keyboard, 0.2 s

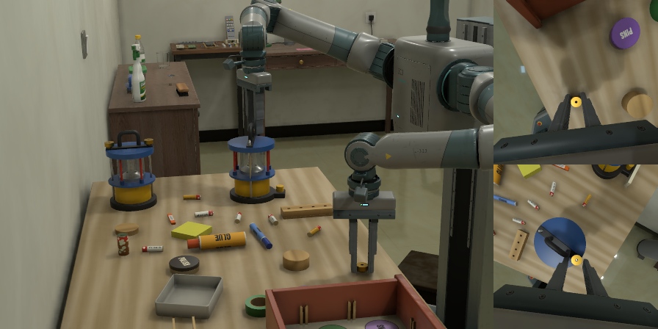R 11 501 1973, 0 100 0, -44 0 90, 35. L 234 670 1400, 0 100 1, -100 0 9, 25. Base. Camera 688, -1 30 96, 100 3 0

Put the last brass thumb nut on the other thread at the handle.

R> d1 r30 w2 L> r31 x24
